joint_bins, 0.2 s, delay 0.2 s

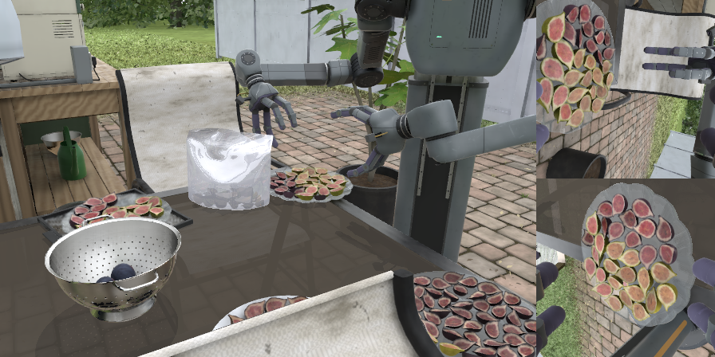R joints -49 0 74 109 -95 108 -109, 120 -502 153, 42 51 -75, -49 -57 -66, 116, tips 22 -68 176, 22 68 176, -22 68 176, -22 -68 176. L joints 60 25 -104 100 -50 37 -88, 271 -261 189, -50 -76 -42, -23 -35 91, 145, tips 22 82 176, 22 -82 176, -22 -82 176, -22 82 176. Torso joints 671. Camera 1460 -146 547, -89 -26 -37, -28 96 0

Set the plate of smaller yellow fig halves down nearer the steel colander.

129 133 123 121 127 130 117 197 128 128 128 128 128 128 128 128 128 128 128 128 124 128 126 126 125 123 126 244 128 128 128 128 128 128 128 128 128 128 128 128 128
